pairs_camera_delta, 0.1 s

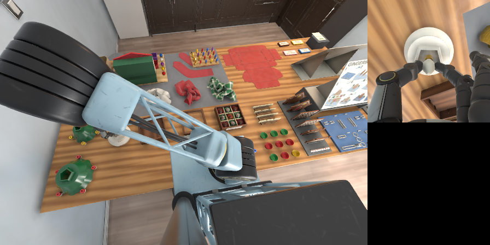R -442 49 843, -1 44 90, 26 -87 42, 21, tips 0 -24 176, 30 94 176, 0 21 177, -30 95 176. Base. Camera 1655, 0 -43 -90

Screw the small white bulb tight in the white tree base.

position x=+1 y=+0 z=+0 rotation rx=+0.0 ry=+11.7 rz=+24.3 grip=-15 thumb thumb_x=+0 thumb_y=+10 thumb_z=-3 index index_x=+0 index_y=+0 index_z=+0 middle middle_x=+0 middle_y=-13 middle_z=-5 ring ring_x=+0 ring_y=-1 ring_z=+0
